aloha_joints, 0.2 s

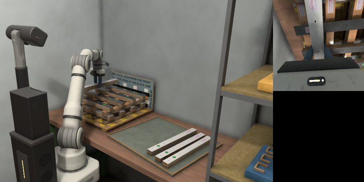R joints -30 27 69 0 84 36, 571 289 192, -1 -1 -100, -12 -99 1, 34. Torso joints 313. Base. Camera -692 -918 694, 79 54 -30, 57 -82 2
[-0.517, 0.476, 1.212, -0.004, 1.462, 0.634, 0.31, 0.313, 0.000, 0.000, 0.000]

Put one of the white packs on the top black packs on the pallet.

[-0.566, 0.557, 1.113, -0.003, 1.480, 0.675, 0.00, 0.313, 0.000, 0.000, 0.000]
